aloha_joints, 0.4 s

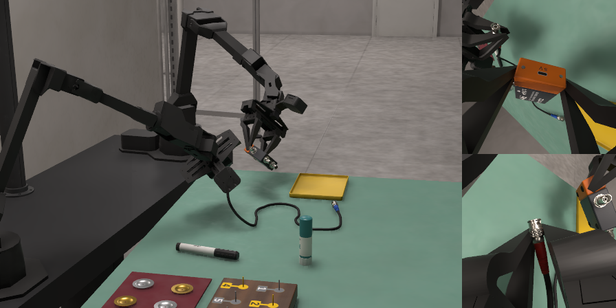R joints 49 25 94 68 33 42, 359 27 86, 4 80 -59, 68 42 61, 10. L joints 29 14 102 51 51 -23, 409 131 110, 0 -70 -71, 39 66 -65, 50. Camera 969 -1599 628, -33 90 -28, 94 34 -2
[0.513, 0.243, 1.783, 0.898, 0.896, -0.394, 0.75, 0.852, 0.442, 1.647, 1.188, 0.574, 0.725, 0.15]

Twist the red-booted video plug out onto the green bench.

[0.447, 0.284, 1.695, 0.668, 0.881, -0.484, 0.68, 0.940, 0.594, 1.354, 0.694, 0.727, 1.405, 0.08]
